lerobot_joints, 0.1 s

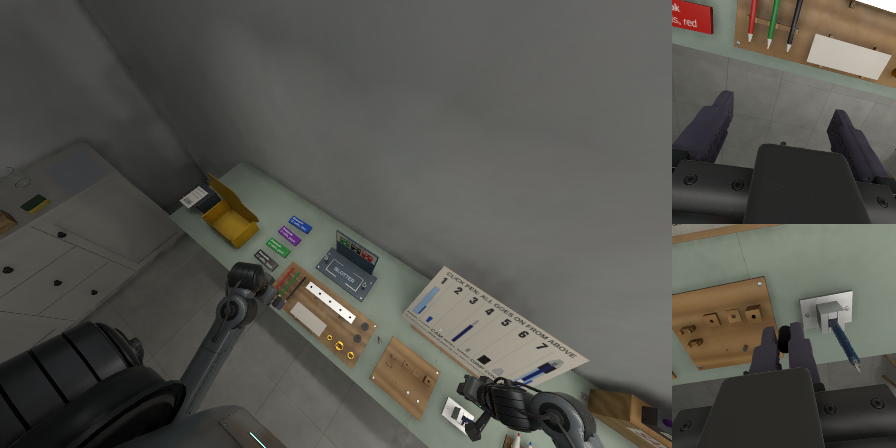R joints 21 56 -48 103 -74 -36 122, 346 -330 157, 1 0 -100, -7 -100 0, 14. L joints -32 -4 10 132 15 -99 -25, 234 315 211, 0 0 -100, 0 -100 0, 94. Torso joints 693. Base. Camera 216 37 970, 42 28 -86, 55 -84 0
{"right_j1.pos": 20.8, "right_j2.pos": 56.3, "right_j3.pos": -48.3, "right_j4.pos": 103.0, "right_j5.pos": -74.0, "right_j6.pos": -36.0, "right_j7.pos": 121.6, "right_grip.pos": 15, "left_j1.pos": -32.4, "left_j2.pos": -3.6, "left_j3.pos": 10.2, "left_j4.pos": 131.6, "left_j5.pos": 15.1, "left_j6.pos": -99.5, "left_j7.pos": -25.4, "left_grip.pos": 100, "t1.pos": 692.7, "forward.pos": 0.0, "left.pos": 0.0, "turn_left.pos": 0.0}

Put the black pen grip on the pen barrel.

{"right_j1.pos": 19.3, "right_j2.pos": 65.5, "right_j3.pos": -48.0, "right_j4.pos": 109.9, "right_j5.pos": -72.4, "right_j6.pos": -30.6, "right_j7.pos": 122.9, "right_grip.pos": 8, "left_j1.pos": -32.4, "left_j2.pos": -3.6, "left_j3.pos": 10.1, "left_j4.pos": 131.5, "left_j5.pos": 15.1, "left_j6.pos": -99.3, "left_j7.pos": -25.4, "left_grip.pos": 100, "t1.pos": 693.6, "forward.pos": 0.1, "left.pos": 0.0, "turn_left.pos": 0.0}
